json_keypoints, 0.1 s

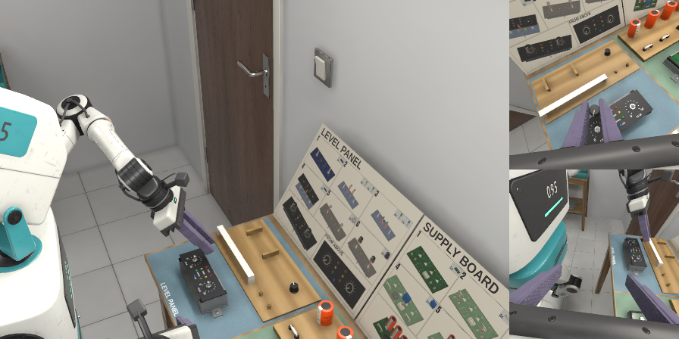R 264 -127 179, -4 79 -61, 100 5 0, 128. L 461 151 104, 54 -18 -82, -32 -95 0, 20. Camera 242 -866 1056, 26 77 -58, 94 -33 -2
{"right": {"points": [268.1, -221.4, 252.8, 189.8, -130.1, 179.3, 337.6, -123.3, 179.2]}, "left": {"points": [396.3, 173.3, 202.3, 454.5, 132.6, 103.5, 467.2, 170.2, 103.5]}}

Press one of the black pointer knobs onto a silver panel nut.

{"right": {"points": [268.2, -221.0, 252.8, 189.9, -129.8, 179.1, 337.8, -123.1, 179.1]}, "left": {"points": [370.6, 186.0, 196.1, 429.8, 153.2, 96.5, 436.7, 172.0, 96.5]}}
